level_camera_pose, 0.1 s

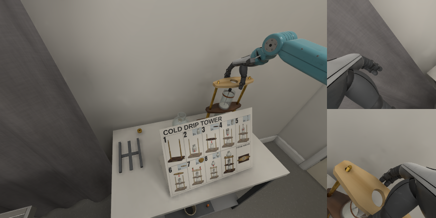R 335 330 567, 0 100 0, -25 0 97, 86, tips 15 -4 124, 24 97 126, 6 97 125. L -398 -32 205, 0 100 0, 26 0 -97, 96, tips 15 12 123, 24 -105 124, 6 -106 125. Base. Head -15 42. Camera 652, 0 67 74, 100 0 0
R584582392500600500475500597086t500500500i500500500m500500500 L401492301500600500526500403096t500500500i500500500m500500500 B500500500 E500500

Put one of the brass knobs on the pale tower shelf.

R584579392500600500475500597086t500499500i500501500 Lt500496501i500508501m500505500 E501500
